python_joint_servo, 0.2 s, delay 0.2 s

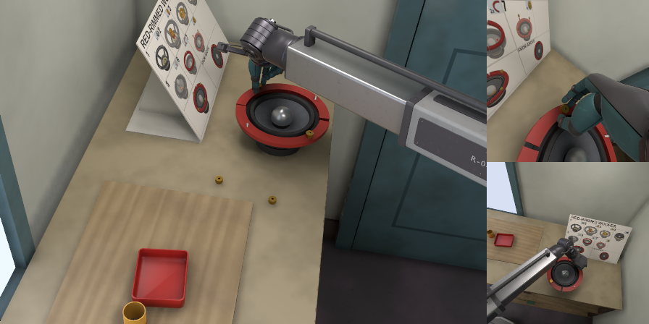R joints 22 85 259 -34 -69 70, 760 -380 116, 0 1 -100, 11 -99 -1, 24, tips 15 28 121, 23 67 123, 6 67 123, -9 32 79, -18 32 70. Torso joints 703. Base. Camera 383 818 1059, 23 -68 -70, -92 -37 7
arm.servo_j([0.380, 1.481, 0.259, -0.593, -1.210, 1.217])
arm.gripper.move(0.024)
arm.move_thumb(0.015, 0.028, 0.121)
arm.move_index(0.023, 0.067, 0.123)
arm.move_middle(0.006, 0.067, 0.123)
arm.move_ring(-0.009, 0.032, 0.079)
arm.move_little(-0.018, 0.032, 0.070)
torso.move(0.703)
base.move(0.000, 0.000, 0.000)

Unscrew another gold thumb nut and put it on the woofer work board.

arm.servo_j([0.349, 1.485, 0.321, -0.649, -1.576, 1.710])
arm.move_thumb(0.015, 0.027, 0.121)
arm.move_index(0.023, 0.068, 0.123)
arm.move_middle(0.006, 0.067, 0.122)
arm.move_ring(-0.009, 0.031, 0.077)
arm.move_little(-0.017, 0.032, 0.071)
